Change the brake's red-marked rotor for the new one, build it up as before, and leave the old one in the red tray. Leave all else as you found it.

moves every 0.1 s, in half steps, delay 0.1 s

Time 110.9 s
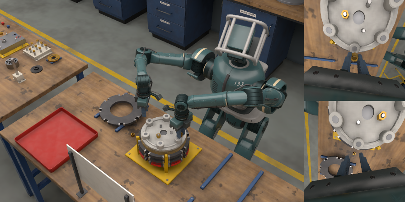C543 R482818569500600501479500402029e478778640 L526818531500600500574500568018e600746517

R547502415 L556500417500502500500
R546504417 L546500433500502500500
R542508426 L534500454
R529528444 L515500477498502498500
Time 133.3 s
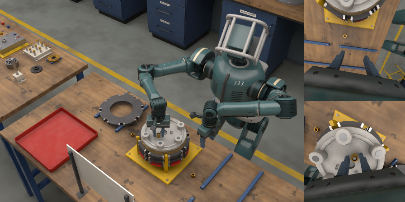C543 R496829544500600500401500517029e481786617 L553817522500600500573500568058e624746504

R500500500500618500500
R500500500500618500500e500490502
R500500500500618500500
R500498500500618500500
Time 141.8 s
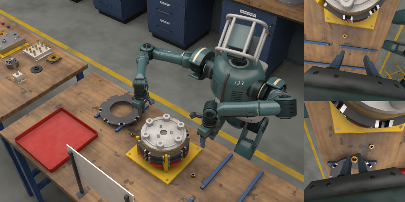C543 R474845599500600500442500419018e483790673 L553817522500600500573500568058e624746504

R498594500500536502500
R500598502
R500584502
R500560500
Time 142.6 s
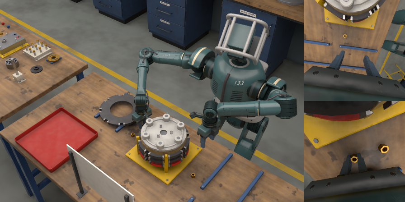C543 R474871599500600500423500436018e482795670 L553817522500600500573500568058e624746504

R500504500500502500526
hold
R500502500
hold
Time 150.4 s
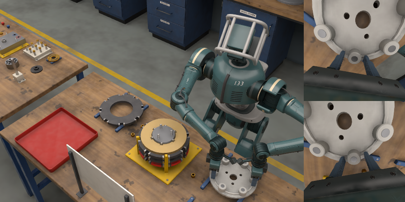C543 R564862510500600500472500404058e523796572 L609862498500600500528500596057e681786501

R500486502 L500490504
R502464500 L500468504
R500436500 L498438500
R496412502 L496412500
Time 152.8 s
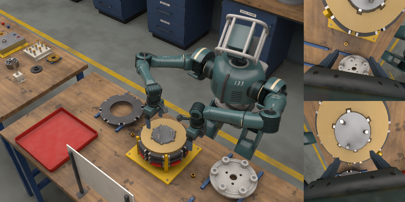C543 R487823567501600500437500422091e478780641 L535824529500600500563500578090e605763502

R444538545500508502500 L439538521500510502500
R467566526502506500500 L465566512500506500500
R490570509 L482570507
R506550494 L488550507
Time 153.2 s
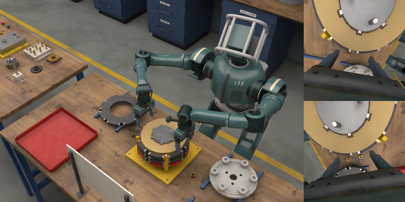C543 R479835573501600500434501425091e477785648 L526836532501600500567499575090e595770506

R513526487 L487526513
R517510485 L485510515
R515502487 L485502513
hold
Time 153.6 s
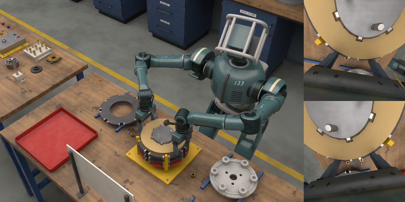C543 R481838572499600501433500426091e477786646 L524839534502600499567499575091e593772508

hold
R515478485 L487476515502500506500
R517452485 L487450513
R519422485 L489422513
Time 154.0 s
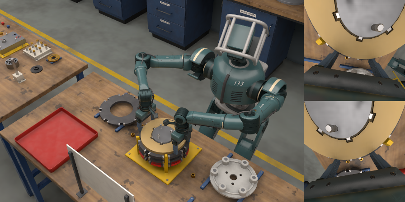C543 R480835571499600502433501426091e477785645 L524835534503600499567499574091e593770508

R525412481e503460482 L497412510
R548430465494496496500 L520430499504498506500
R573456450 L547456485504496506500
R593476437496494496500 L569476474504494506500
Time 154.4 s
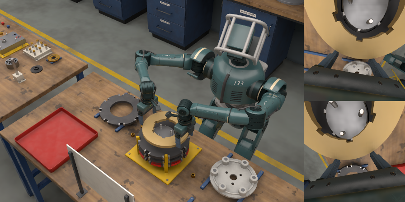C543 R487822567498600502434501425091e478779640 L531822530502600498566500575091e601763505

R602486430496494496500 L577486472504494506500
R606492430494494496500 L580490470504494506500
R608492430494494494500 L580490470
R608492428494494494500 L580490470506496506500
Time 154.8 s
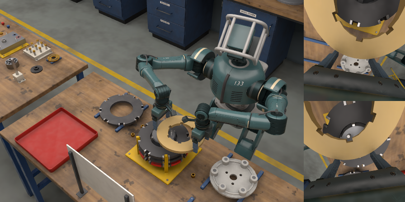C543 R503821557498600503437501423091e479777628 L549822521502600498563500577091e616762498

R608492428494494494500 L580492468506496506500e597500483
R610492428492494494500 L580492470504496506500e598504489
R610492430492496494500 L580490470504496504500
R610492430492496494500 L580492470504496504500
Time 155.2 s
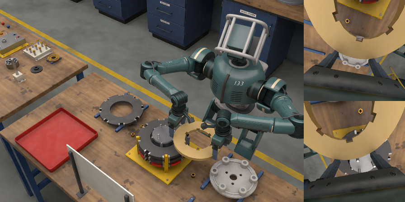C543 R525821543498600504440501420092e488775606 L572821509502600498560501580092e644765493

R610492428492496494500 L580494468506496506500
R612494428492496494500 L580496468506496506500
R610498430492496494500 L578500470
R608512432 L575514472504498504500
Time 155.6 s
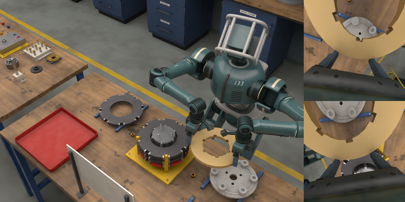C543 R544822531497600504444502417092e501774589 L592822498502600498556501583092e666772495

R605528434492498494500 L571530474504498504500
R593552441492498492500 L559554481506498506500
R579570452 L543572488
R558584465490502493500 L522588497504502504500
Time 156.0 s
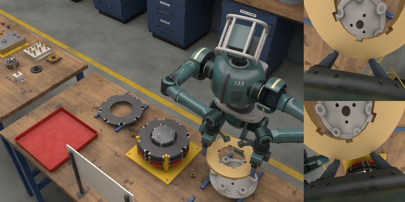C543 R559834521497600504447502415092e513780578 L608834490502600498553501585092e682782501

R543590476492502494500 L506594506
R533584482 L495586512e496508498
R527568486 L489570515e494502494
R523544489 L485546517
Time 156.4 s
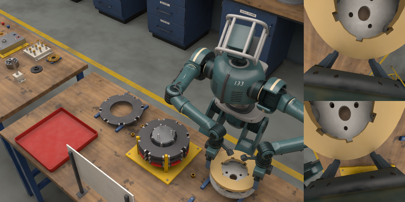C543 R562853519497600504447502415092e516790575 L611854488502600498553501585092e683785502

R521524489 L485526517
R521508489 L483508517
L485506517
hold
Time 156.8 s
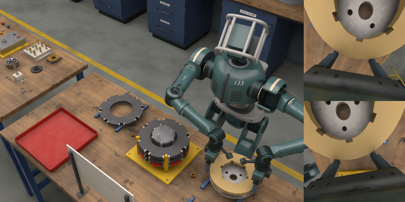C543 R562856519498600503447501415092e516791575 L611857489502600498553501585092e682786501

hold
R510502495 L496506508
R500500502 L506504502
R492486506 L512490499
R488464507 L512466495
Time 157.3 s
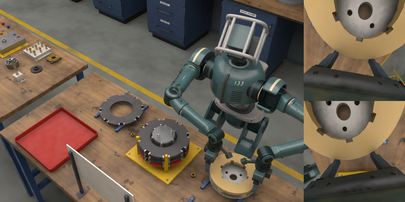C543 R562856520500600501447501415091e513791577 L612857489500600499554500584090e684787503

R490434505 L504434498
R490414505 L496414502
R481404511 L482404509
R469408520500502500500 L469406516502502500500
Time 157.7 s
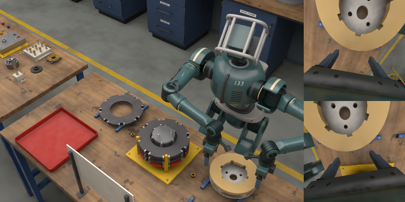C543 R560844521500600500446500416091e511784578 L612844488500600499554501584090e686785504

R452422531 L451420523
R436436542500504498500 L436436530500502500500e440456471
R423458550 L424458536500504500500e432450472
R417476555500504500500 L418476541500504500500
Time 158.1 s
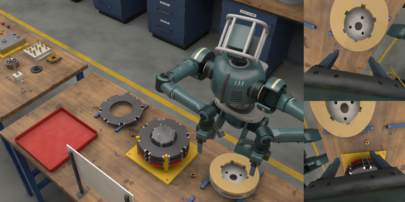C543 R547825529500600500444500417091e499775590 L600825494500600500556500583090e673775498

R415490557502506500500 L416490541500504500500
R415498557502506500500 L416498541500506500500
R415502557 L416500541500506500500
R415502557500504502500 L414500541500504502500
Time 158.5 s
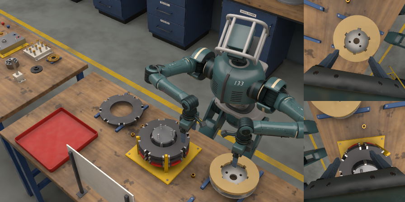C543 R531823540501600500441500419091e490775603 L584823502501600500559500581090e659770494

R415500557500506502500 L414500541500504502500
R415500557502506500500 L414500541500504502500e408480503
R413500555502504500500 L414500541500506502500e408482509
R415500557500504500500 L416500541e409490513
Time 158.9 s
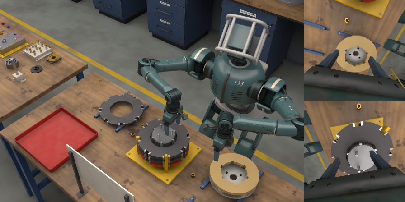C543 R512823552500600500438500421091e481777621 L566823512500600500561500579090e638765493

R415500557500504500500 L416500541500504500500e409492519
R415500557502504500500 L414500541500506500500
R415502557502506502500 L414502541
R417508555500506502500 L418508539498504502500
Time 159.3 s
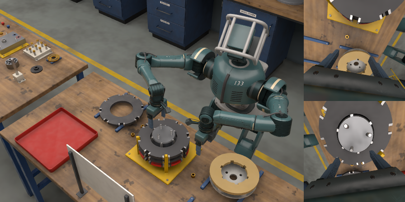C543 R491823566501600500436500423091e478780641 L544823522501600500565499576090e613764499

R429532550500504500500 L430530534498504502500
R442558539 L443558527500504502500
R467578522e501520526 L467578514
R490580507e501518510 L488582505
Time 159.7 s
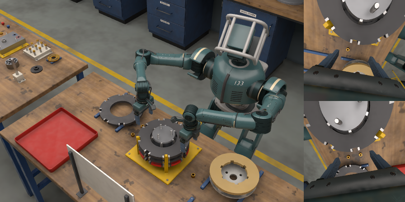C543 R477830575501600500434500425091e478784650 L531830529500600500566500575090e601767503

R508558494e498518496 L492560506e486524501
R513532487 L489532511
R517514485 L485514515
R517506485 L485506515
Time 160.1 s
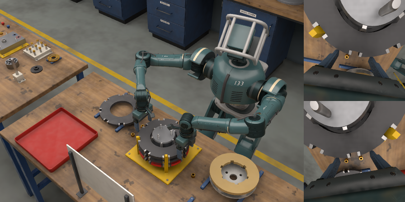C543 R477843574500600500434500425091e477787650 L528843531500600500566500575090e596773504

R515502487 L485502513
hold
hold
R517478485 L485478515
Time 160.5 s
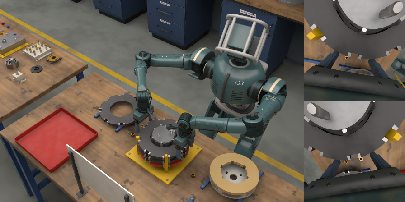C543 R477843574499600501433500426091e477787649 L528843531501600499567500575091e595774505

R517450485 L485450515
R517418485 L485418515
R521406485 L489402515
R535414474 L504412508
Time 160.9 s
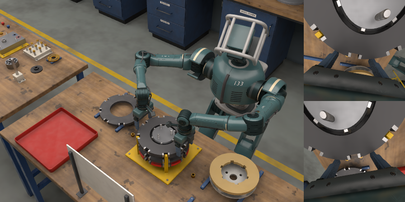C543 R477832574499600502433501426091e477783648 L528833531502600499567499574091e597767506

R554430461 L526428497504498506500
R579456446496496496500 L551454483504496506500
R596478433494494496500 L571476474504494506500
R604490428494494496500e508482425 L580490470504494506500
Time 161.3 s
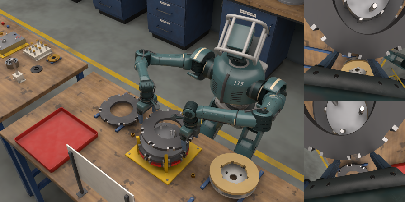C543 R487822568498600503434501424091e478779639 L538822525503600498565500576091e610763500

R608492428494494496500 L582490469504494506500
R608490428494494496500 L582488469504496506500
R608490428494494494500 L580488470504496506500
R610490428494494494500 L582490469504496506500
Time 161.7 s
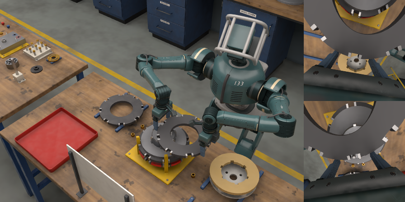C543 R506822556498600503438501422091e481776622 L559822514502600498562500578091e632764493

R610490428 L582490469504496506500
R610490428492496494500 L580490468504496506500
R610490426492496494500 L580490468504496506500e599516509
R612490428492496494500 L582490469504496506500
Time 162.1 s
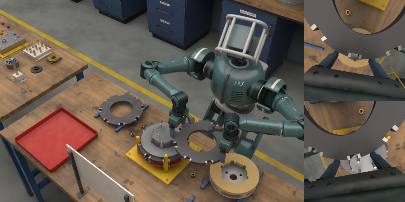C543 R523822545498600503441501419091e487775608 L577822505502600498559500581091e650768493

R612492428492496494500 L580492470504498506500
R610498430 L578500470504498504500
R608510430492498494500 L576514470504498504500
R601534436492498494500 L569536474
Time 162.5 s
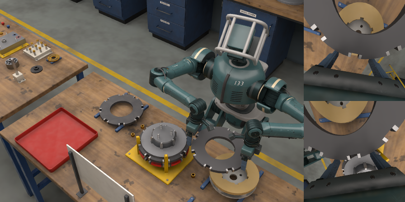C543 R542823532498600503444501417091e499774591 L598823495502600498556501583091e672775497

R589556445492498494500 L557558481506500506500
R570576458 L534578492506500504500
R550586469 L514588501
R535582480 L499584510
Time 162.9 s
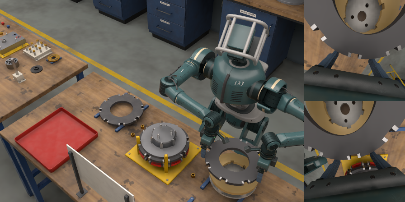C543 R557839523497600503447501415091e511783579 L614839487502600498553500585091e686785504

R527568486 L491570515
R523544489 L487548517
R521522489 L485526515
R521506489 L483508515
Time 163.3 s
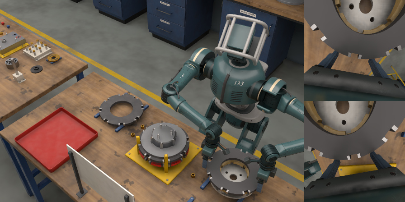C543 R558853522497600502447501415092e512788578 L615853486502600499552500585091e686787504

hold
hold
R510504495 L496506508
R498500504 L506504502
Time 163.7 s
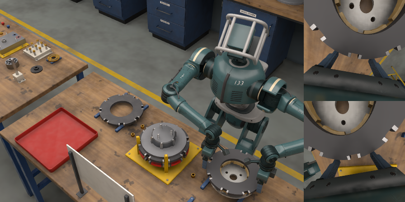C543 R558853522498600502447500415092e511789579 L615853486502600499552500585091e687787504

R492484506 L512486497
R488458507 L512458495
R488426507 L502426498
R486406509 L488406505
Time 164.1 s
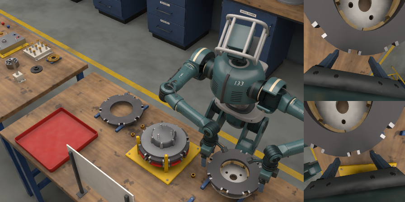C543 R557849523500600500446500416091e508787580 L616849486500600500554500584090e689788506

R473402517 L469402516500502500500e475468485
R457412528502502500500 L447412525
R438434539502504500500 L428432534500504500500
R425458548500506500500 L412458543500506500500
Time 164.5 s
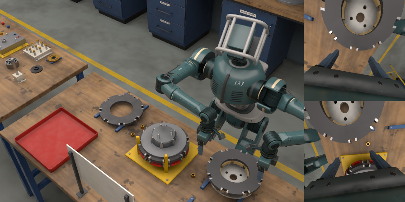C543 R549827528500600500445500416091e501775589 L608827490500600500555500583090e680779501

R417478555500506500500 L403480549500504500500
R415492557502504500500 L399492552500504500500e406456469
R415500555502504500500 L399498550500506502500
R415502555500506500500 L401500549500506502500
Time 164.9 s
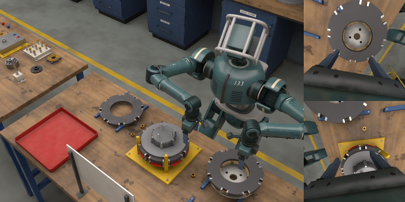C543 R531823540500600500442500419091e489775605 L587823501500600500558500581090e659770494

R415502557500506500500 L401502549
R415500557502504500500 L399500550500504500500
R415500555502504500500 L399500550500506500500
R417500555500506500500 L401500549500506502500e393482516
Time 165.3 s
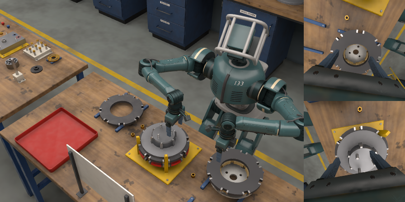C543 R512823552500600500439500421091e481777623 L565823512501600500561499579090e634766493

R417500557500506500500 L401500551500506502500
R415500557 L401498551498504502500
R413502555502504502500e494502566 L401502551498504502500
R417510553502506502500 L403508549500506502500
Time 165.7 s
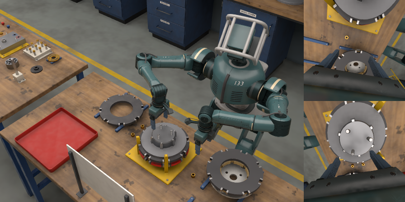C543 R496823563501600500436500423091e478779635 L546823522500600500564500577090e616764497

R430536544500506500500 L418534541
R448566535 L438566529500504502500
R471586520 L465590514
R492592504 L488594505
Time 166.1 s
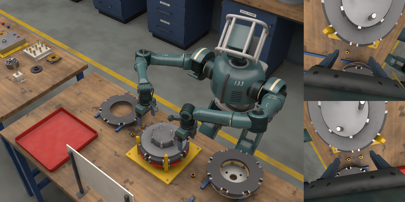C543 R479833573501600500434500425091e477784648 L527833532500600500567500574090e596771506

R506572494 L496572504
R511542489 L490542509
R517518487 L485518513498500500500
R517504485 L485506515
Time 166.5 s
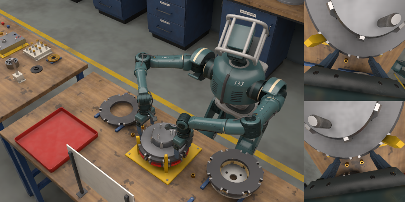C543 R481847572500600500434500425091e477788647 L524847534500600500567500575090e592776507

R515500487 L487502513
R515500487498498498500
hold
hold
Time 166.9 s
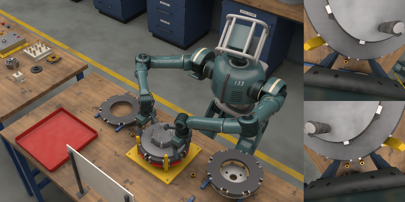C543 R481847572499600501433500426091e477788646 L524847534502600498567500575091e592776507

R515476487 L487476513
R515448485 L487448513
R517418485e502464492 L487418515504500506500
R517404485 L489404515
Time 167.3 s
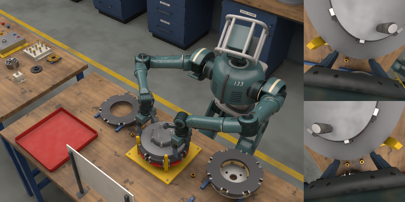C543 R480841571498600502433501426091e477785646 L524841534502600498567500574091e592772508

R523404481 L495402512
R535414474 L506412506504498506500
R560440459494496496500 L534438492504496506500
R585466443494494496500 L561468479
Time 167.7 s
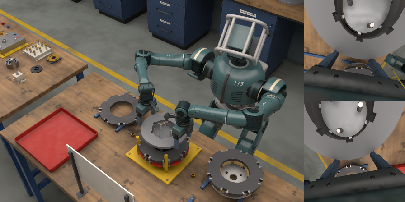C543 R483823570498600502433500425091e478778641 L527823532502600498567500575091e599764506

R600484432496494496500 L576484470506494506500
R606490428496494494500 L582490467
R608492428494494494500 L584490467504494506500
R608492430494494496500 L584492467504494504500
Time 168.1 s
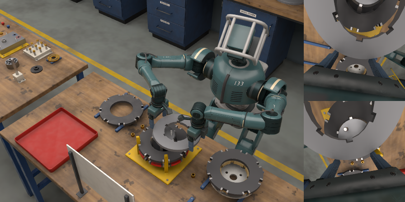C543 R499821560498600503436501423091e479777630 L544822523502600498564500577092e614763498

R610492430494494496500e531480412 L584492467504496504500
R610492428 L584492465504496506500
R610490428492496494500 L584490465506496506500
R610490428492496494500 L584492467506496504500e604514498
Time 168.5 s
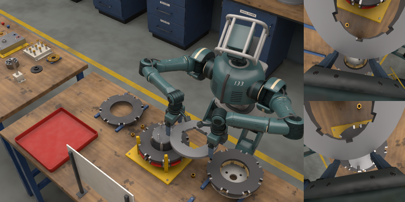C543 R521821546497600503440501420092e487773608 L568822511502600498560501580092e642766492

R610492428492496494500 L584494467504496504500e601514507
R610492428492496494500 L584494465504496504500
R612494430492496494500 L584494465506496504500
R610498430492496494500 L582500467
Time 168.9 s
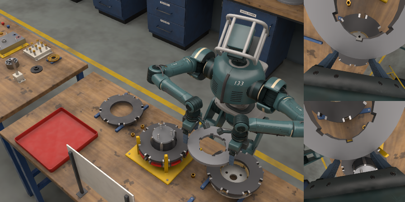C543 R540821533498600503443501418092e500772590 L589821500502600498557501582092e665772495

R607516434 L578520470504498504500
R599538439492498494500 L569542474504498504500
R577564452 L549568483
R558582465492500494500 L528584494
